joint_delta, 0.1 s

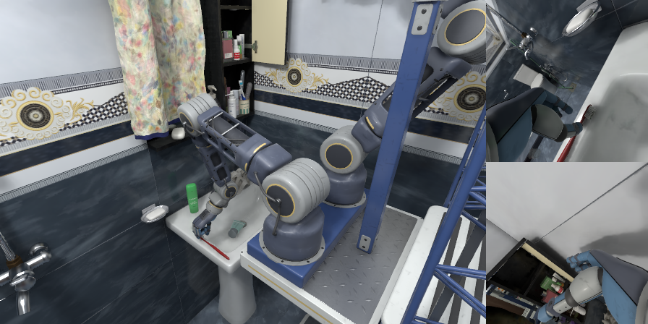R joints -4 -39 -29 98 2 38 82, 446 -339 1690, 93 36 -1, 34 -90 -25, 81, tips 13 -10 103, 18 89 104, 3 90 105, -11 90 102. L joints -3 69 18 114 83 -54 0, 606 108 836, 1 0 -100, -29 -96 0, 11, tips 13 -23 104, 13 -56 106, 5 -37 62, -9 -34 55. Torso joints 695. Camera -48 578 1572, 60 -65 -47, -75 -67 -2

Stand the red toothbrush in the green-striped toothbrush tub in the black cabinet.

R500501500498500501500500 L494489474554339514507499t500501500i500500500m500500500r500500500 T499
